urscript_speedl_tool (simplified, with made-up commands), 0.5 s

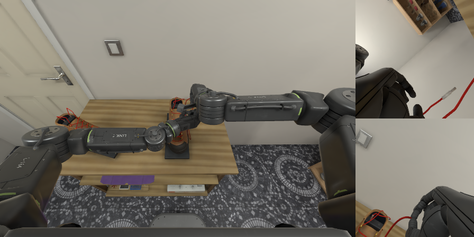R 56 360 403, -16 89 43, 7 -42 90, 0, tips 15 33 91, 17 44 92, 6 37 54, -9 36 48, -18 34 44. L 63 399 373, 25 3 97, -97 0 25, 7, tips 14 -25 90, 15 -53 92, 5 -37 62, -9 -34 56, -18 -32 50. Base. Head 0 50. Camera 722, 0 77 64, 100 0 0

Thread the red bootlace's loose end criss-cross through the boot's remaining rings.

right: speedl(in_tool([-0.001, 0.000, 0.001, 0.00, 0.00, 0.00]), a=5)
right: rq_move(255)
right: set_thumb([0.000, 0.000, 0.000])
right: set_index([0.000, 0.000, 0.000])
right: set_middle([0.000, 0.000, 0.000])
right: set_ring([0.000, 0.000, 0.000])
right: set_little([0.000, 0.000, 0.000])
left: speedl(in_tool([0.000, 0.000, 0.000, 0.00, 0.00, 0.00]), a=5)
left: rq_move(234)
left: set_thumb([0.000, 0.000, 0.000])
left: set_index([0.000, 0.000, 0.000])
left: set_middle([0.000, 0.000, 0.000])
left: set_ring([0.000, 0.000, 0.000])
left: set_little([0.000, 0.000, 0.000])
set_base([0.000, 0.000, 0.000])
set_head([0.00, 0.00])
